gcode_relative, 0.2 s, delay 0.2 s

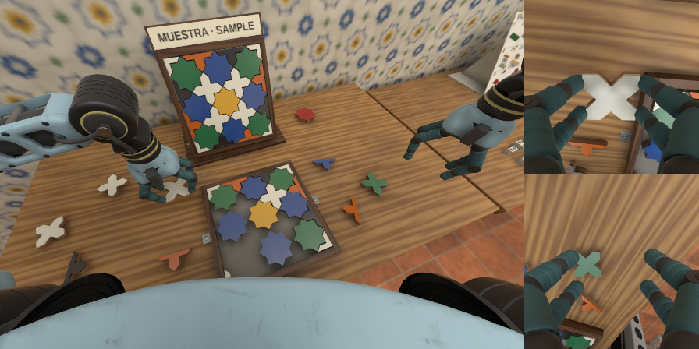R 364 -384 122, 0 0 -100, -70 -72 0, 62, tips 19 -39 131, 19 39 131, -19 39 131, -19 -39 131. L 322 208 67, 1 1 -100, 40 -92 -1, 50, tips 19 33 131, 19 -34 131, -19 -34 131, -19 33 131. Base. Head 0 57. Camera 121 0 439, 54 0 -84, 0 -100 0

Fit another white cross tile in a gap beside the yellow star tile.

T1 G91 G1 X0.0 Y0.0 Z0.0 A0.0 B0.0 C0.0 S62.7
T2 G91 G1 X-14.4 Y-43.4 Z-0.1 A0.1 B-0.1 C7.1 S35.3
